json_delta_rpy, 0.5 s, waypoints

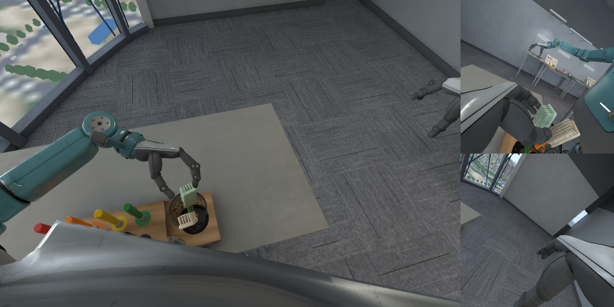R 560 -411 218, 14 2 -99, 98 17 14, 96, tips 15 -9 124, 21 103 125, 4 102 125. L 276 150 173, -74 -58 -34, -64 76 10, 41, tips 15 -19 124, 21 -75 125, 4 -75 125. Base. Head 10 60. Camera 127 12 615, 50 9 -86, 18 -98 0

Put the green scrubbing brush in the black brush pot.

{"right": {"position": {"x": 0.2, "y": 0.1, "z": -0.1}, "thumb": {"thumb_x": 0.1, "thumb_y": 0.0, "thumb_z": 0.0}, "index": {"index_x": -0.1, "index_y": 0.2, "index_z": 0.3}, "middle": {"middle_x": 0.1, "middle_y": 0.2, "middle_z": 0.0}}, "left": {"position": {"x": 86.2, "y": 72.1, "z": 16.2}, "rotation": {"roll": 0.0, "pitch": 0.0, "yaw": 13.6}, "thumb": {"thumb_x": -0.3, "thumb_y": 0.1, "thumb_z": 0.0}, "index": {"index_x": 0.0, "index_y": -0.1, "index_z": 0.0}, "middle": {"middle_x": 0.0, "middle_y": -0.1, "middle_z": 0.0}}, "base": {"forward": 0.1, "left": -0.1, "turn_left": 0.0}}
